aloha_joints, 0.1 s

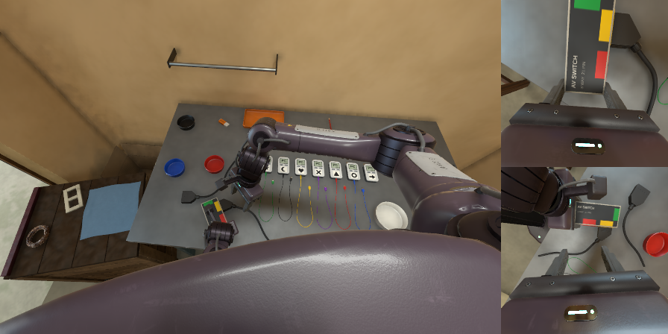R joints 53 31 -80 97 -73 -21 34, 375 -34 182, -9 24 -97, 92 39 1, 64. L joints -11 12 -50 88 34 -62 -148, 319 55 27, 26 7 -96, 23 -97 -1, 69. Torso joints 945. Base. Head -12 60. Camera 118 -16 840, 49 -10 -87, -21 -98 0
[-0.188, 0.201, -0.872, 1.543, 0.587, -1.082, -2.575, 0.63, 0.923, 0.540, -1.399, 1.695, -1.267, -0.361, 0.591, 0.58, 0.945, 0.000, 0.000, 0.000, -0.211, 1.045]

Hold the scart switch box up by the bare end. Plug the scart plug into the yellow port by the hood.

[-0.191, 0.189, -0.850, 1.521, 0.556, -1.073, -2.567, 0.54, 0.914, 0.569, -1.396, 1.731, -1.271, -0.363, 0.598, 0.58, 0.945, 0.000, 0.000, 0.000, -0.210, 1.045]
